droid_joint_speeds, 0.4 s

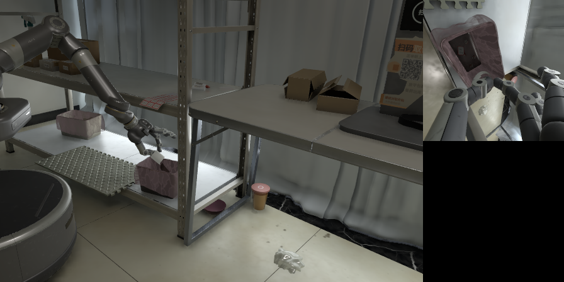R joints -66 67 -49 116 -28 -48 76, 631 249 344, 55 25 -79, 63 49 60, 0, tips 0 -13 177, 30 94 177, 0 8 180, -30 95 176. Torso joints 327. Camera 614 -1237 957, 17 92 -36, 99 -16 3

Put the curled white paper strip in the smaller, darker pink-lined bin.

[0.08, 0.23, 0.12, -0.20, 0.19, 0.02, -0.06, 1.00, 0.000, 0.000, 0.000, 0.000, 0.000, 0.000, 0.000, 0.000, 0.000, 0.000, 0.000, 0.000, 0.001]
